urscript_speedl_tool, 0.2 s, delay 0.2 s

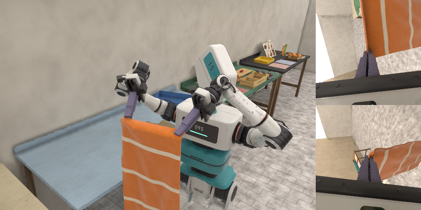R -99 460 923, -13 47 -87, 28 87 42, 3. L 87 461 800, -62 49 -61, 28 87 42, 3. Base. Camera 1880, 1 41 91, 100 -3 0

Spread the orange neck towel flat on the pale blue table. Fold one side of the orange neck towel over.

speedl(in_tool([0.000, 0.000, 0.000, 0.00, 0.00, 0.00]), a=5) # right
rq_move(255) # right
speedl(in_tool([0.000, 0.000, 0.000, 0.00, 0.00, 0.00]), a=5) # left
rq_move(254) # left
set_base([0.238, 0.000, 0.00])
